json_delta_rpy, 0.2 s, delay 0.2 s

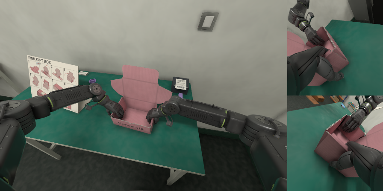R 480 -52 24, 0 -5 -100, 28 96 -5, 7, tips 14 31 105, 18 49 106, 3 53 105, -11 52 102, -24 48 92. L 513 171 36, 0 0 -100, 28 96 0, 45, tips 13 -11 104, 18 -68 105, 3 -68 105, -11 -68 102, -23 -70 92. Base. Camera 131 1 603, 70 0 -71, 0 -100 0

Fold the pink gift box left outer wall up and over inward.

{"right": {"position": {"x": 0.5, "y": -0.7, "z": -0.6}, "rotation": {"roll": -0.8, "pitch": 0.4, "yaw": -0.1}, "grip": 0.00}, "left": {"index": {"index_x": -1.0, "index_y": 0.5, "index_z": 0.0}}}
